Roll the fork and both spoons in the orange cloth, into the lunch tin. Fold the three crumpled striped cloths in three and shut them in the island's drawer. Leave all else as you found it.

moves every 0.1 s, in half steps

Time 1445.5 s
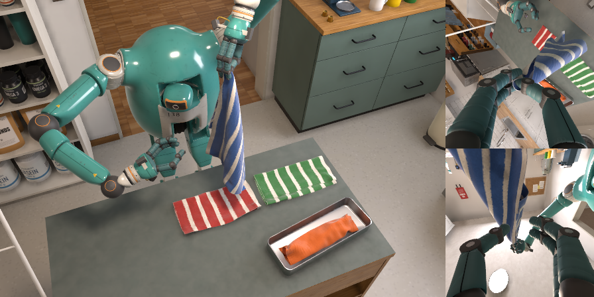C550 R458742455584479551448500585031t500475645i512524646m488524646e350731466 L497675466474582449548557566000t500499644i512496648m488496647e539657560

hold
hold
hold
hold
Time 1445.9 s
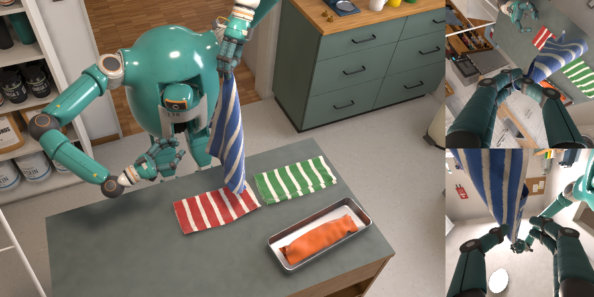C550 R458742455584479551448500585031t500475645i512524646m488524646e350731466 L497675466474582449548557566000t500499644i512496648m488496647e539657560

hold
hold
hold
hold
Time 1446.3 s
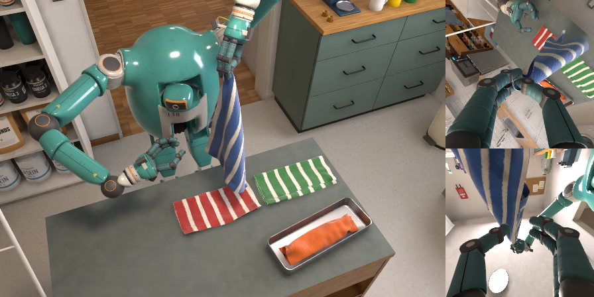C550 R458742455584479551448500585031t500475645i512524646m488524646e350731466 L497675466474582449548557566000t500499644i512496648m488496647e539657560

L500500500494516491500
L500500500488534480500
L500500500487542474500
L500500500486544472500
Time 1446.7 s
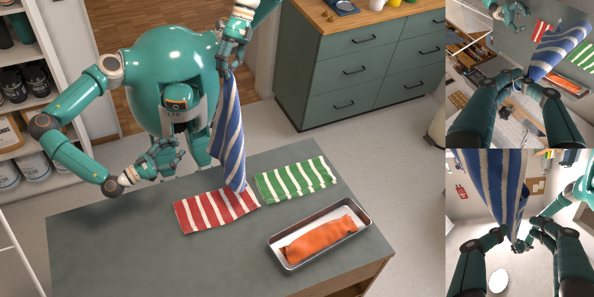C550 R458742455584479551448500585031t500475645i512524646m488524646e350731466 L497675466473582449571553547000t500499644i512496648m488495647e540658559

L500500500484548470500
L500500500484550469500i500524486
L500500500483554467500
L498500500481556465500
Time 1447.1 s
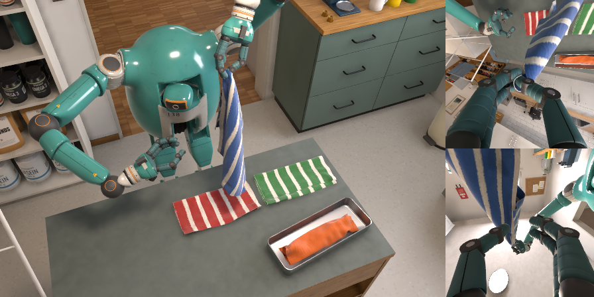C550 R458742455584479551448500585031t500475645i512524646m488524646e350731466 L497675466473582449593536508000t500499644i512495648m488494647e542660556

L500500500481556465500
L500500500481560463500e505506495
L500500500480562461500
L500500500478564459500
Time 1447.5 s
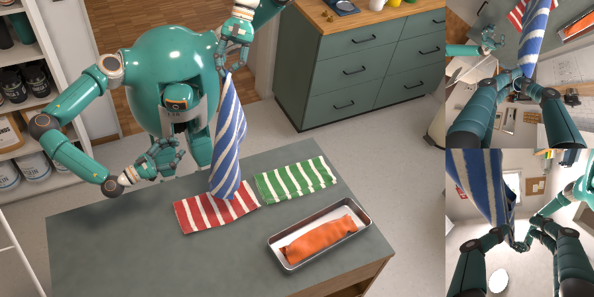C550 R458742455584479551448500585031t500475645i512524646m488524646e350730466 L497675466473582449592506462000t500499644i512497648m488494647e544662555

L500500500478566459500
L500500500478566459500i500523487
L500500500478568458500
L498500500478570458500
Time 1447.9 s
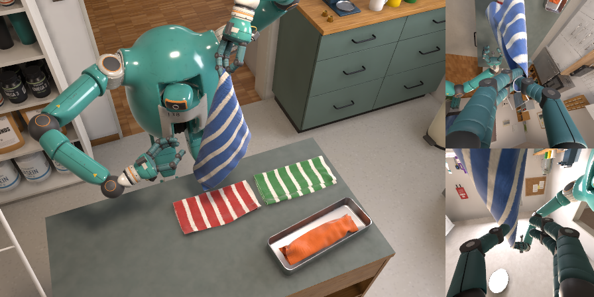C550 R458742455584479551448500585031t500475645i512524646m488524646e350731466 L497675466473582449559472424000t500499644i512497648m488494647e546664552

L500500500477570456500
L500500500477570456500e503506493
L498500500475572456500
L498500500475574456500
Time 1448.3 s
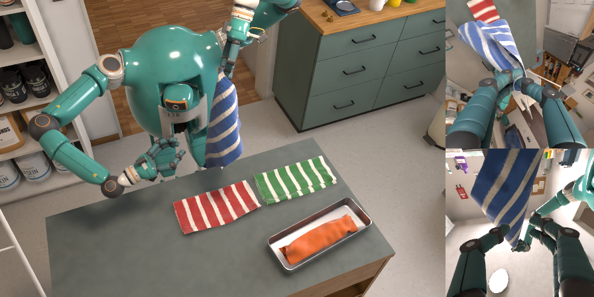C550 R458742455584479551448500585031t500475645i512524646m488524646e350731466 L497675466473581449500447415000t500499644i512497648m488493647e547666550

L500498500475574454500
L502500500475572454500
L500500500477572454500
L500500500477574456500
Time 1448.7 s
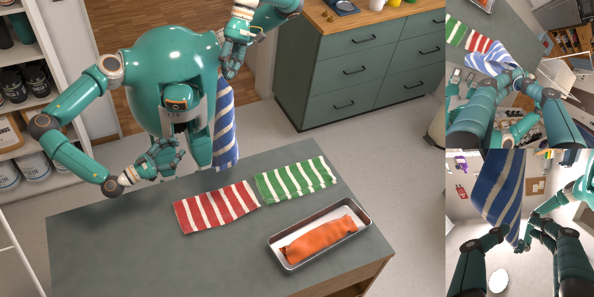C550 R458742455584479551448500585031t500475645i512524646m488524646e350731466 L497675466474582449440444443000t500499644i512497648m488493647e548669547

L500500500477574456500e503506493
L500500500475572456500
L498500500475572454500
L500500500477572454500
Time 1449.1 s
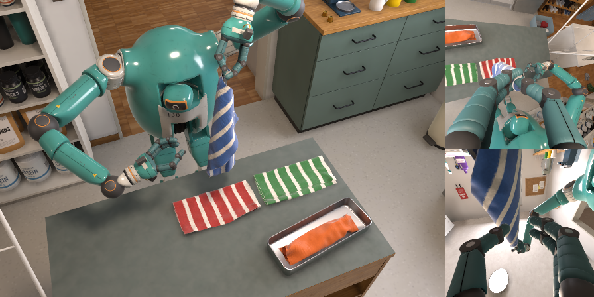C550 R458742455584479551448500585031t500475645i512524646m488524646e350731465 L497675466474582449406466495000t500499644i512497648m488493647e549671545

L500500500477572456500
L500500500478570458500
L500500500478568458500
L500500500478566459500e501504496
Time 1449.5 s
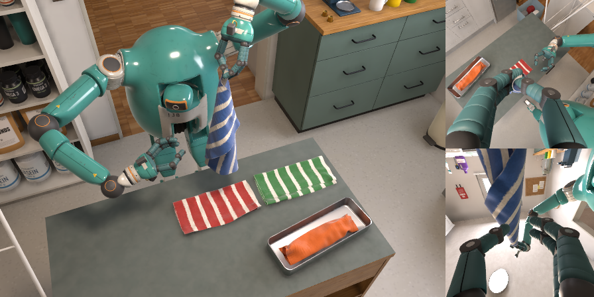C550 R458742455584479551448500585031t500475645i512524646m488524646e350731465 L497675466473582449412501547000t500499644i512497648m488493647e550673542

L500500500478566459500
L500500500478566459500
L500502500480564461500
L500500500480562461500
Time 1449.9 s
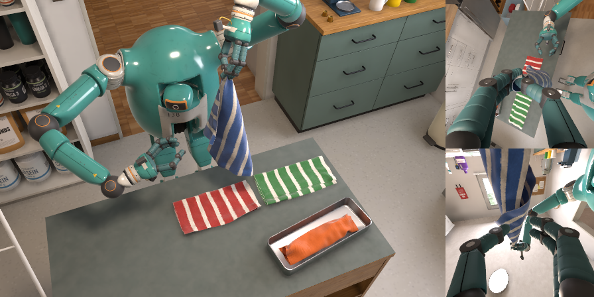C550 R458742455584479551448500585031t500475645i512524646m488524646e350731466 L497675466473582449448533579000t500499644i512497648m488493647e550674541

L498500500481558463500
L498500500481556465500
L500498500481556467500
L500500500483552467500
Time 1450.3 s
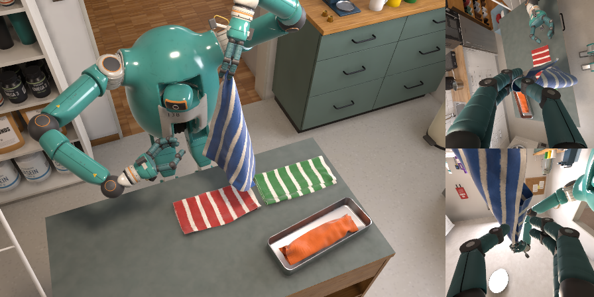C550 R458742455584479551448500585031t500475645i512524646m488524646e350731466 L497675466473582449495552585000t500499644i512497648m488493647e550676539

L500500500484548469500e498498498
L500500500484546472500
L500498500485544474500
L500500500487540476500
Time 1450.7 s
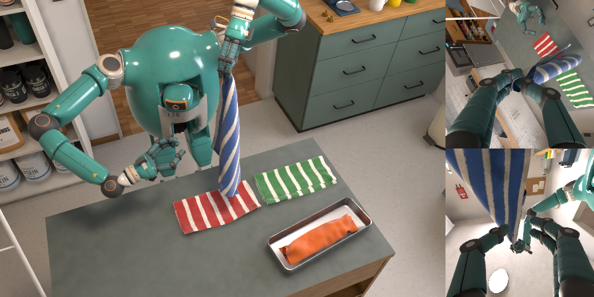C550 R458742455584479551448500585031t500475645i512524646m488524646e350731466 L497675466473581448535558574000t500499644i512497648m488493647e550677538

L500500500493524485500
hold
hold
hold
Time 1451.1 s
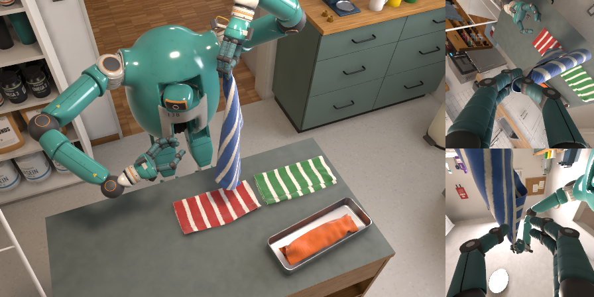C550 R458742455584479551448500585031t500475645i512524646m488524646e350731466 L497675466473582449542558570000t500499644i512497648m488493647e550677537

hold
hold
hold
hold
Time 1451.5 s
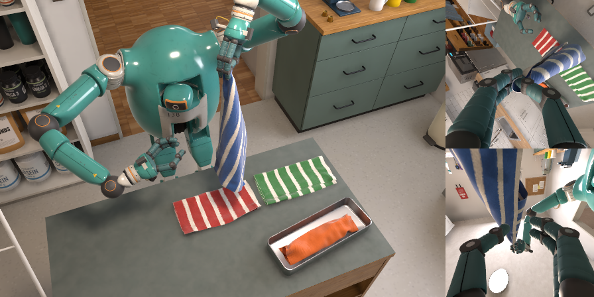C550 R458742455584479551448500585031t500475645i512524646m488524646e350731466 L497675466473582449542558570000t500499644i512497648m488493647e550677537

hold
hold
hold
hold
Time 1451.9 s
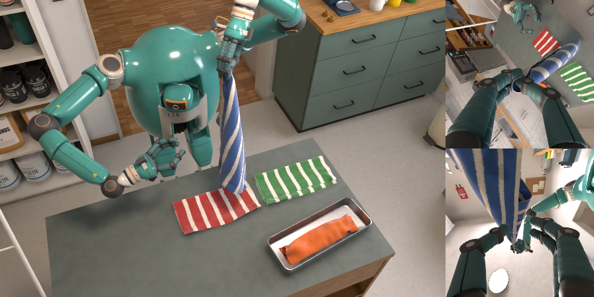C550 R458742455584479551448500585031t500475645i512524646m488524646e350731466 L497675466473582449542558570000t500499644i512497648m488493647e550677537

hold
hold
hold
hold
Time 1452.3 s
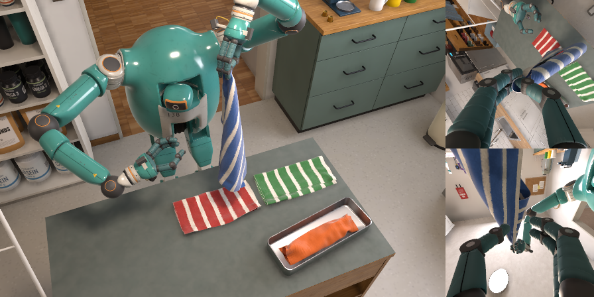C550 R458742455584479551448500585031t500475645i512524646m488524646e350731466 L497675466473582449542558570000t500499644i512497648m488493647e550677537

hold
hold
hold
hold
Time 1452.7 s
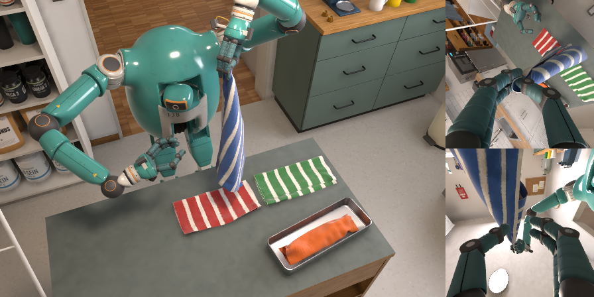C550 R458742455584479551448500585031t500475645i512524646m488524646e350731466 L497675466473582449542558570000t500499644i512497648m488493647e550677537

hold
hold
hold
hold
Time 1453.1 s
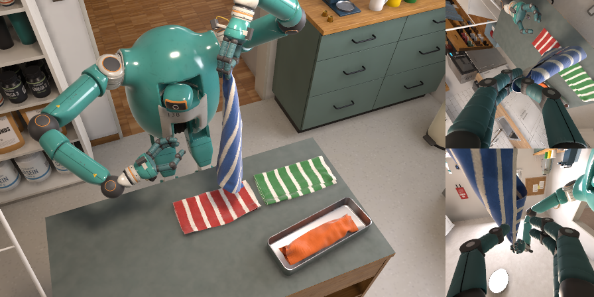C550 R458742455584479551448500585031t500475645i512524646m488524646e350731466 L497675466473582449542558570000t500499644i512497648m488493647e550677537

hold
hold
hold
hold
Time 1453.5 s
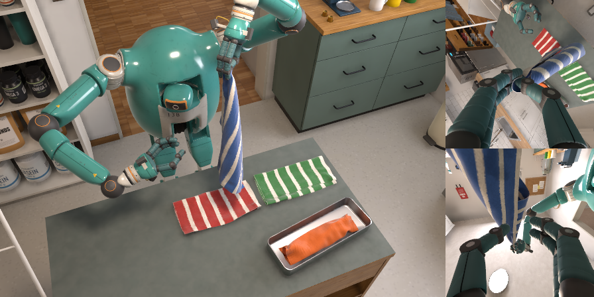C550 R458742455584479551448500585031t500475645i512524646m488524646e350731466 L497675466473582449542558570000t500499644i512497648m488493647e550677537

hold
hold
hold
hold
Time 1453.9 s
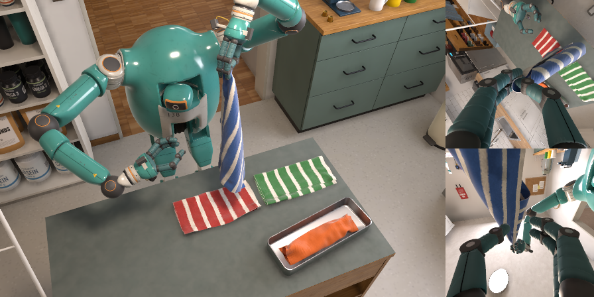C550 R458742455584479551448500585031t500475645i512524646m488524646e350731466 L497675466473582449542558570000t500499644i512497648m488493647e550677537

hold
hold
hold
hold
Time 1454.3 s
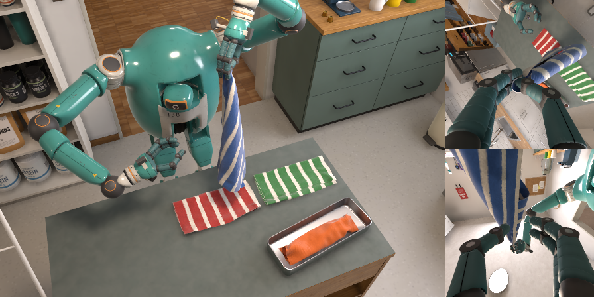C550 R458742455584479551448500585031t500475645i512524646m488524646e350731466 L497675466473582449542558570000t500499644i512497648m488493647e550677537

hold
hold
hold
hold
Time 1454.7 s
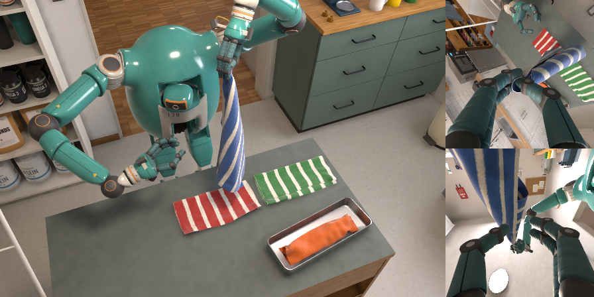C550 R458742455584479551448500585031t500475645i512524646m488524646e350731466 L497675466473582449542558570000t500499644i512497648m488493647e550677537

hold
hold
hold
hold
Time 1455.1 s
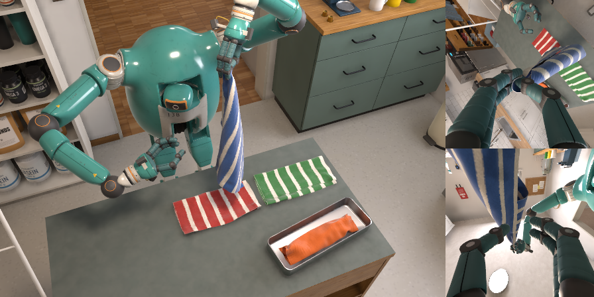C550 R458742455584479551448500585031t500475645i512524646m488524646e350731466 L497675466473582449542558570000t500499644i512497648m488493647e550677537

hold
hold
hold
hold
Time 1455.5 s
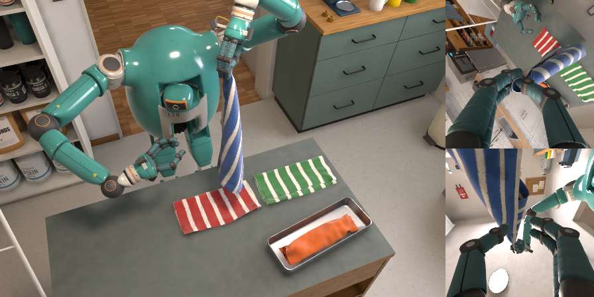C550 R458742455584479551448500585031t500475645i512524646m488524646e350731466 L497675466473582449542558570000t500499644i512497648m488493647e550677537

hold
hold
hold
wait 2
R507510515503504493500e498506500
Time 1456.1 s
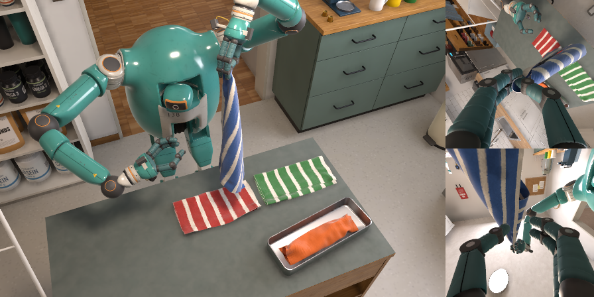C550 R458742455584479551448500585031t500475645i512524646m488524646e350731466 L497675466473582449542558570000t500499644i512497648m488493647e550677537

R516522531506506489500
R520526539508508486500
R521520537506510487500
R521520535506508487500
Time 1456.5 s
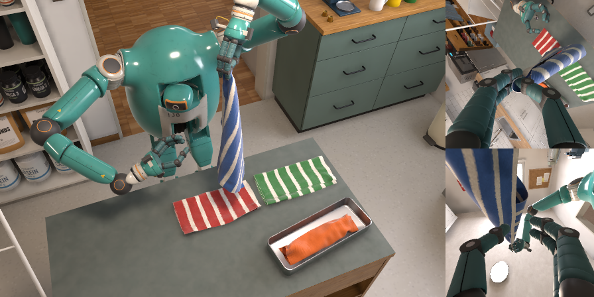C550 R462746462584469545453501588031t500475645i512524646m488524646e350737466 L497675466473582449542558570000t500499644i512497648m488493647e550677537

R523518534508508486500
R525516534508510486500
R527510534508508486500
R529508533506506487500
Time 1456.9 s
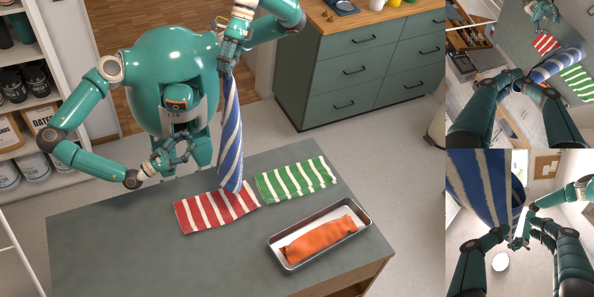C550 R467749469583458538459500591031t500475645i512524646m488524646e351747467 L497675466473582449542558570000t500499644i512497648m488493647e550677537

R530506531506506487500
R531504533506506487500
R533504532506506487500e527544503
R533504532506506487500
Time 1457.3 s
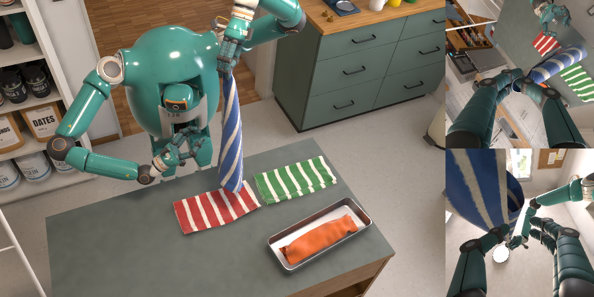C550 R474750476579448532463501593031t500475645i512524646m488524646e357758467 L497675466473582449542558570000t500499644i512497648m488493647e550677537

R534504530506504487500
R536504526506504487500
R537500523504504489500
R539496521503504493500
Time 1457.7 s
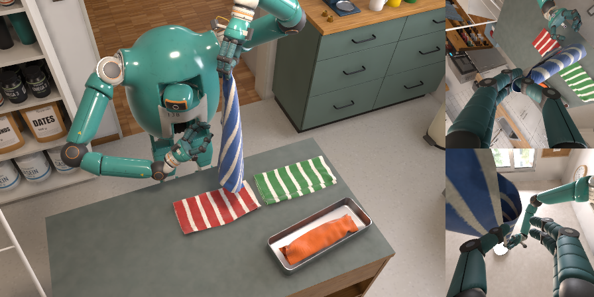C550 R481750482575439528466500594031t500475645i512524646m488524646e365768469 L497675466473582449542558570000t500499644i512497648m488493647e550677537

R538492517
R538484515
R537476513e533502492
R535472512e531496490
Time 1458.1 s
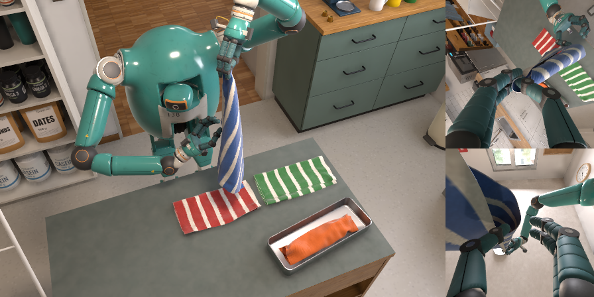C550 R490747486574438527467500594031t500475645i512524646m488524646e372772469 L497675466473582449542558570000t500499644i512497648m488493647e550677537

R531472510
R524466510
R522464506
R519460502
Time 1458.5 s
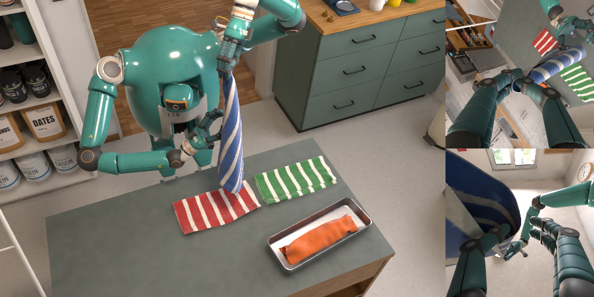C550 R496740488574439527467500594031t500475645i512524646m488524646e377771467 L497675466473582449542558570000t500499644i512497648m488493647e550677537

R515460501
R508474500
hold
hold
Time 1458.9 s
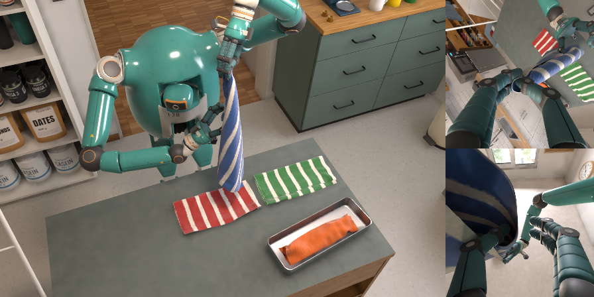C550 R498734488574439527467500594031t500475645i512524646m488524646e379770466 L497675466473582449542558570000t500499644i512497648m488493647e550677537

hold
hold
hold
hold
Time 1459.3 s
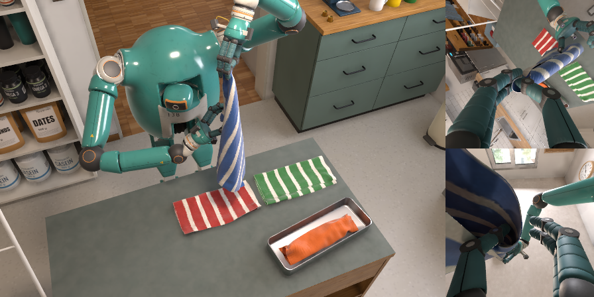C550 R498734488574439526467500594031t500475645i512524646m488524646e379770466 L497675466473582449542558570000t500499644i512497648m488493647e550677537

hold
hold
hold
hold
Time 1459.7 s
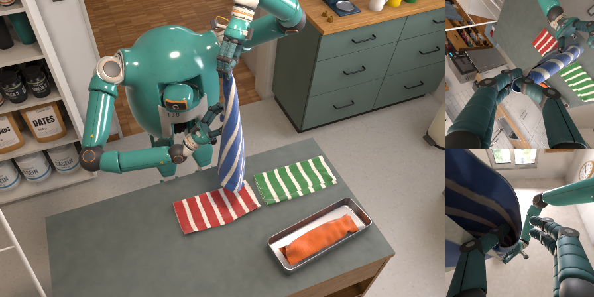C550 R498734488574439526467500594031t500475645i512524646m488524646e379770466 L497675466473582449542558570000t500499644i512497648m488493647e550677537

hold
hold
hold
hold
R488498502t500503500i500497500m500497500
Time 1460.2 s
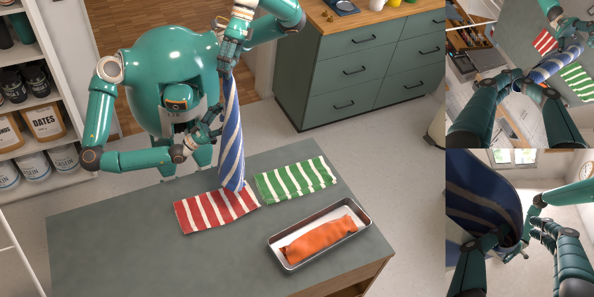C550 R498734488574439526467500594031t500475645i512524646m488524646e379770466 L497675466473582449542558570000t500499644i512497648m488493647e550677537

R477494507500500502500t500505500i500496500m500495500
R473492505i500496500
R473492505t500504500i500496500m500496500
R474492503498500502500t500504500i500496500m500495500
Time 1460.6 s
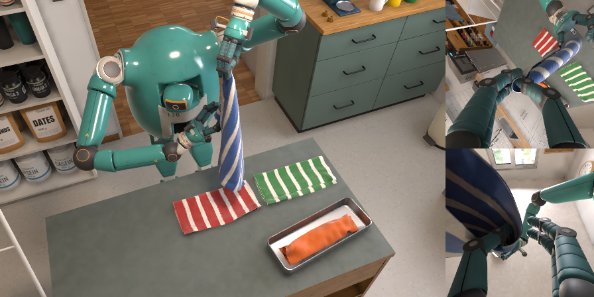C550 R492733489575439526467500594022t500480645i512520646m488519646e374769467 L497675466473582449542558570000t500499644i512497648m488493647e550677537

R476494501t500504500i500496500e473480495
R475494499t500503499i500498499m500498499e475480497
R475494497500498502500t500511496i500492497m500492497e473484499
R475492497498498502500t500503499i500498499m500497499e472482501
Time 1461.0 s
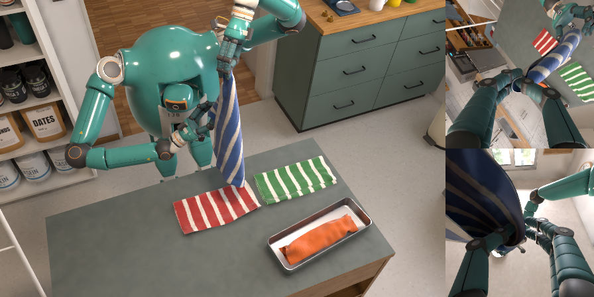C550 R487731489576441527466500594012t500485644i512515645m488514645e367766467 L497675466473582449542558570000t500499644i512497648m488493647e550677537

R476494494499500504500t500510497i500493498m500492498e472482501
R476492492499500504500t500495502i500502502m500503502e471478499
R478494490499500504500m500504502e471476499
R476492490498500502500t500493503e472474501
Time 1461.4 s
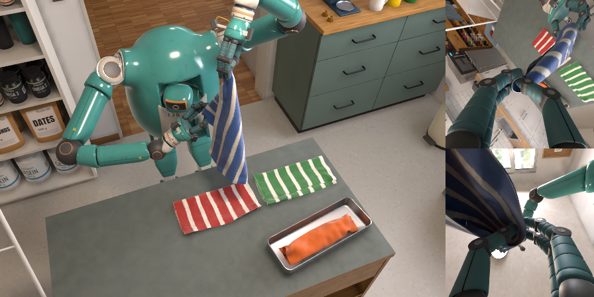C550 R482730487578444527467499594009t500487644i512513646m488512646e361761467 L497675466473582449542558570000t500499644i512497648m488493647e550677537

R476492490498500502500
R476496490499500504500
R476494490497500505500
R476492490497500505500
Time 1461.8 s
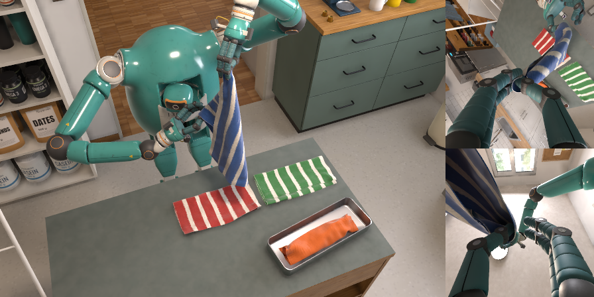C550 R476729485580446528467500594013t500484646i512514646m488515647e355755468 L497675466473582449542558570000t500499644i512497648m488493647e550677538

R477494488499500504500
R477494486499500504500
R477494488499500504500
R486496492
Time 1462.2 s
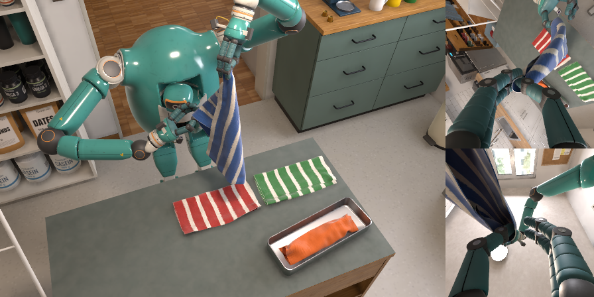C550 R471727482582450529467500594014t500484646i512514646m488515647e349749469 L497675466473582449542558570000t500499644i512497648m488493647e550677538

hold
R500502500
hold
hold
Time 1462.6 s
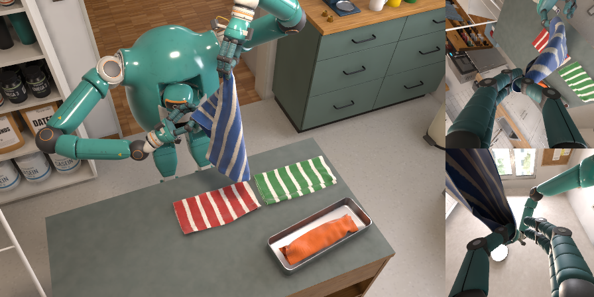C550 R471727482582450529467500594014t500484646i512514646m488515647e348749469 L497675466473582449542558570000t500499644i512497648m488493647e550677538

hold
hold
hold
hold
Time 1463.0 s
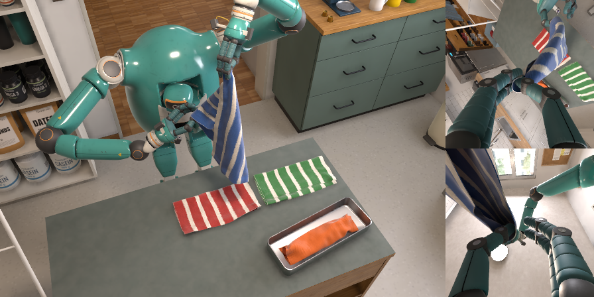C550 R471727482582450529467500594014t500484646i512514646m488515647e348749469 L497675466473582449542558570000t500499644i512497648m488493647e550677538

hold
hold
hold
hold
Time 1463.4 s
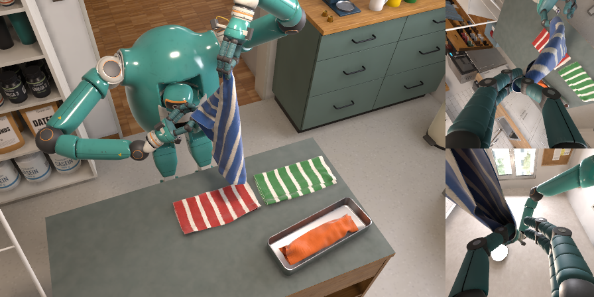C550 R471727482582450529467500594014t500484646i512514646m488515647e348749469 L497675466473582449542558570000t500499644i512497648m488493647e550677538

hold
hold
hold
hold
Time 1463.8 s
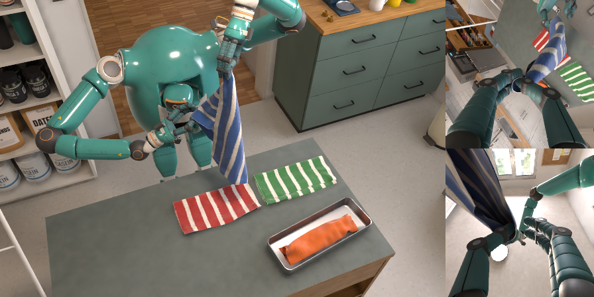C550 R471727482582450529467500594014t500484646i512514646m488515647e348749469 L497675466473582449542558570000t500499644i512497648m488493647e550677538

hold
hold
hold
hold
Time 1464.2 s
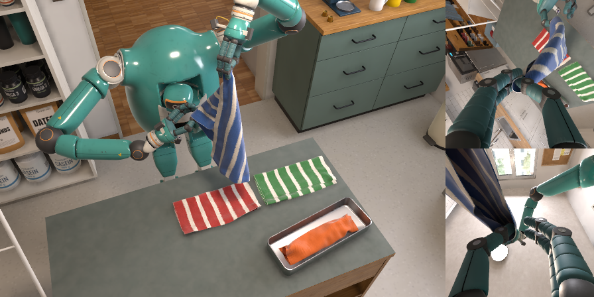C550 R471727482582450529467500594014t500484646i512514646m488515647e348749469 L497675466473582449542558570000t500499644i512497648m488493647e550677538

hold
hold
hold
hold
